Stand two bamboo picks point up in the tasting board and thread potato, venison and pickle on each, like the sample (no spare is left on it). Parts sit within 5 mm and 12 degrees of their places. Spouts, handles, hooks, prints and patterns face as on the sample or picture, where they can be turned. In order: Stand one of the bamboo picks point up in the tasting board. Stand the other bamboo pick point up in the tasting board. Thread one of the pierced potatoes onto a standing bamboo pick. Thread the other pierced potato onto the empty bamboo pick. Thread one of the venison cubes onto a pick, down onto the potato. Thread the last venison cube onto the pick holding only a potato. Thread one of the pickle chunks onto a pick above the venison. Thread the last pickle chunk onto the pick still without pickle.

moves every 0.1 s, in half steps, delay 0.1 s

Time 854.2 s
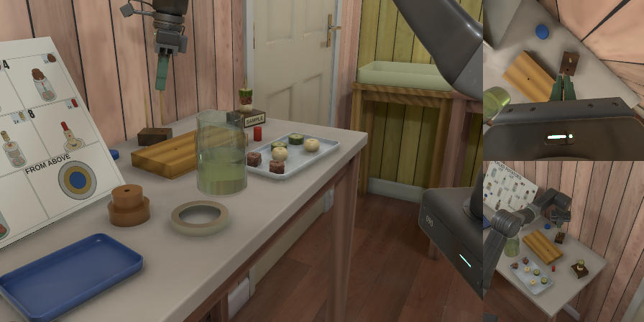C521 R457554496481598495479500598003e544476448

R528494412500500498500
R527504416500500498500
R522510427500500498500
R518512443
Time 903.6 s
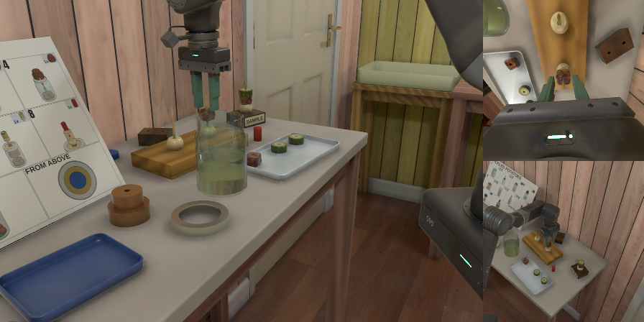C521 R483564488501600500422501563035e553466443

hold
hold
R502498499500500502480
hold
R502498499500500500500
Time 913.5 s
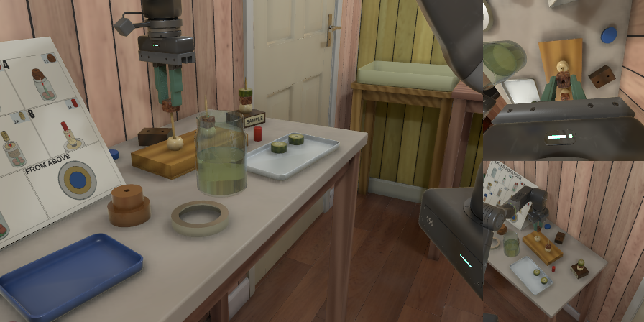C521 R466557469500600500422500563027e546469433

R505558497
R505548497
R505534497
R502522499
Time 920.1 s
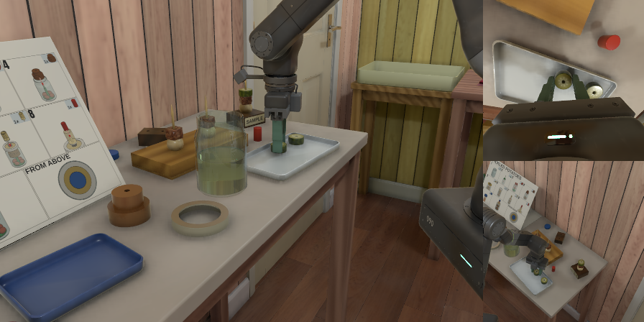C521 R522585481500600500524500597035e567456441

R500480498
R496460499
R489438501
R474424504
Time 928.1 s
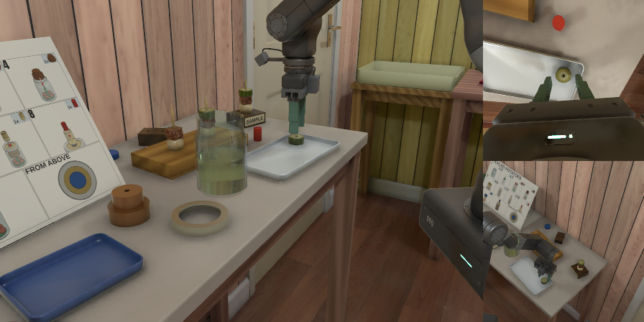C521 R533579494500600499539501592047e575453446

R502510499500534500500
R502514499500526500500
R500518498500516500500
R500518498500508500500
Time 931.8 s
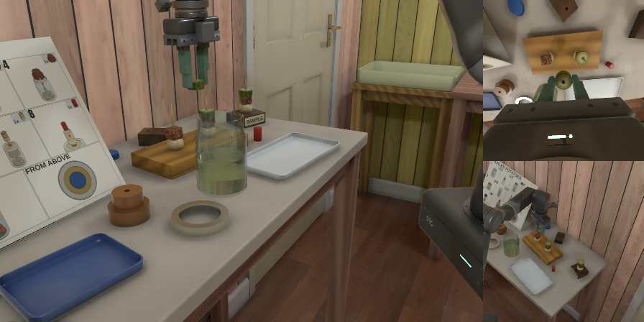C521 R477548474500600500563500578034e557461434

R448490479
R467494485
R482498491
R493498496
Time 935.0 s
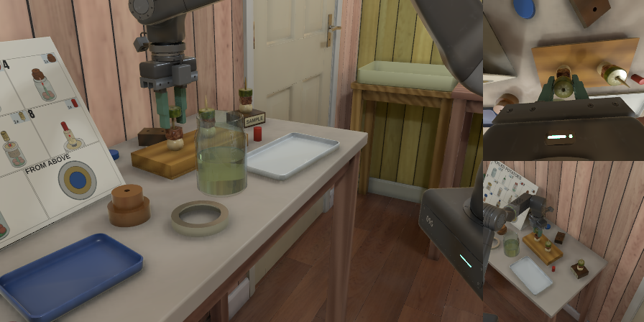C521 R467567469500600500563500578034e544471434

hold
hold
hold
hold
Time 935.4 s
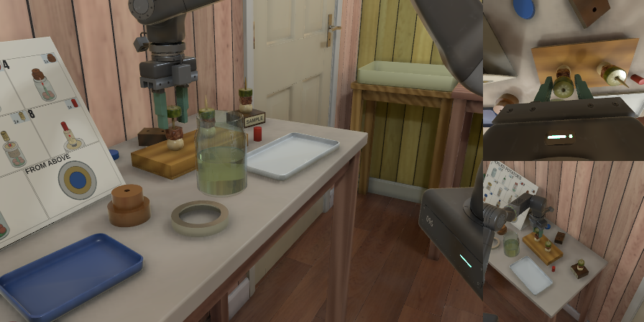C521 R467567469500600500563500578044e544471434

R503490497
R503480497
R502466499
R502456500
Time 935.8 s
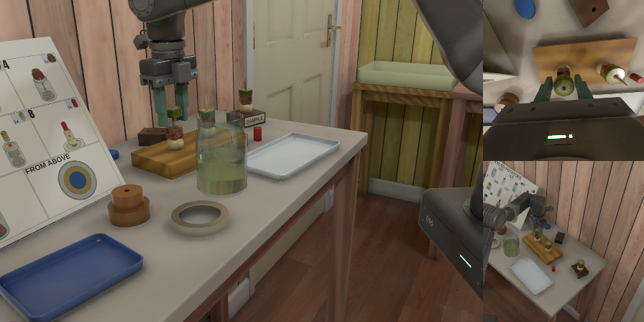C521 R467565469500600500563500578044e545470434

R502460499
R502474499
R500486498
hold
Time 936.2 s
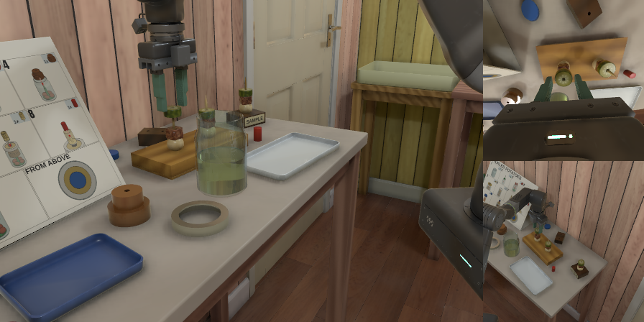C521 R467558469500600500563500578044e547468433

R502498499
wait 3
R502498499500500500471
hold
hold
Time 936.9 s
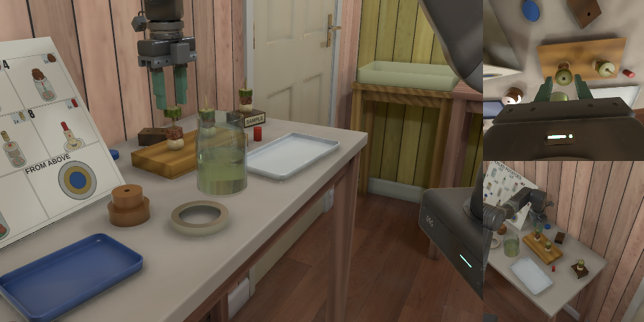C521 R467557469500600500563500578042e547468433

hold
hold
hold
R502502499
R502510499
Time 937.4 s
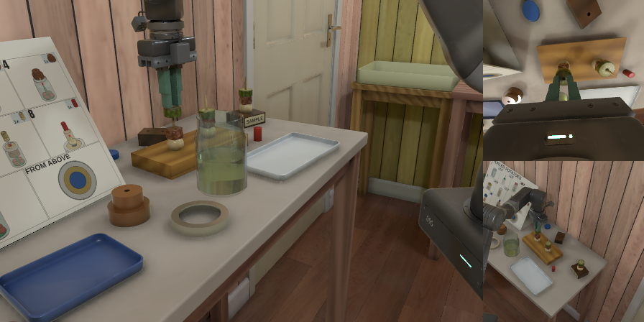C521 R467557469500600500563500578015e547468433

R502518499
R502526499
R502532499
R502532499
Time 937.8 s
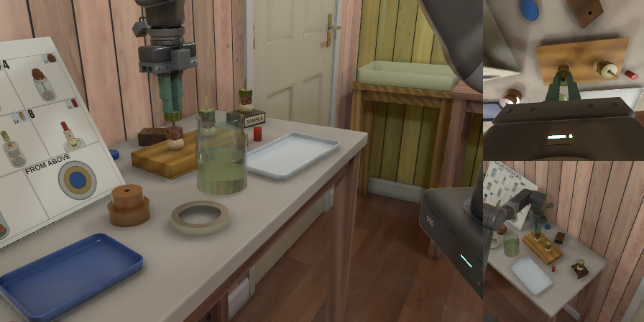C521 R467561469500600500563500578015e547469433

R502528499
R502520499
R502514499
hold
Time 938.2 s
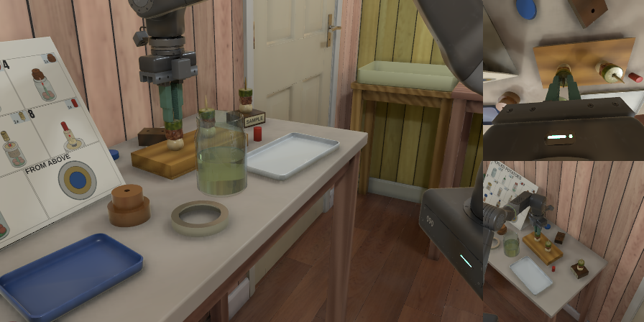C521 R467565469500600500563500578015e545470434

hold
R502494499500500500533
R502478499
R502448499
R504426499
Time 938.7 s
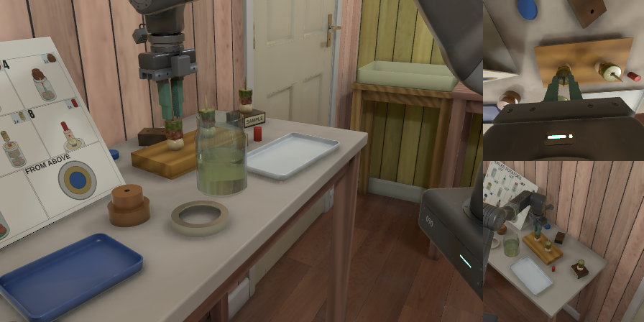C521 R467562469500600500563500578030e546470433

R516422496
R527428490
R534442488
R534458488
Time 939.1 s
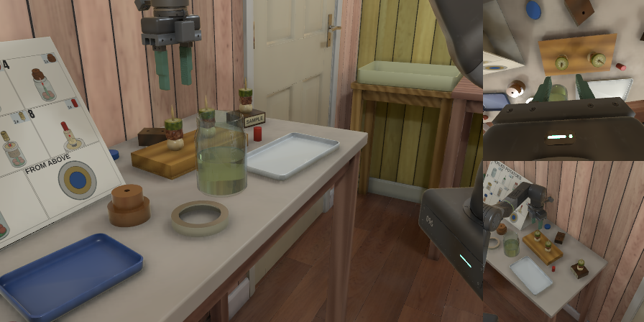C521 R471546467500600500563500578048e552464432

R525474490
R516486494
R509494496
hold
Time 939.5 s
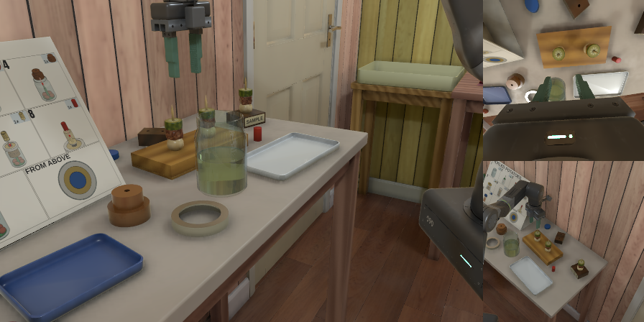C521 R475541466500600500563500578048e558460430

hold
hold
hold
hold
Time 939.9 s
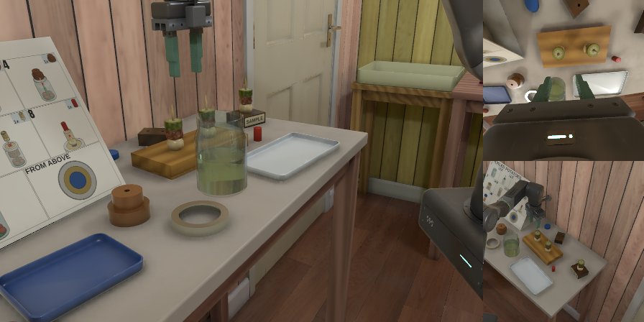C521 R475541466500600500563500578048e558460430

hold
hold
hold
hold
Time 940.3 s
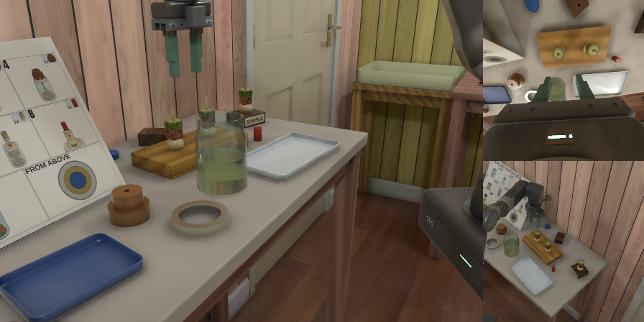C521 R475541466500600500563500578048e558460430

done
